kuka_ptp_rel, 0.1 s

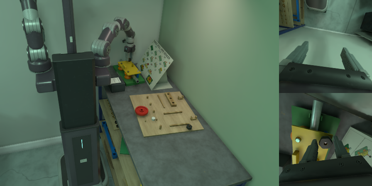R joints 39 62 18 53 0 48 110, 468 -521 112, -1 0 -100, 51 -86 0, 46. L joints 4 7 7 114 0 53 -4, 388 208 366, 0 0 -100, 0 100 0, 94. Torso joints 900. Base. Camera -1322 80 1082, 76 -31 -58, -32 -94 8

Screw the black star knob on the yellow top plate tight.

R: PTP_REL {A1 -0.07, A2 0.04, A3 -0.06, A4 -0.05, A5 -0.08, A6 0.07, A7 -9.39}
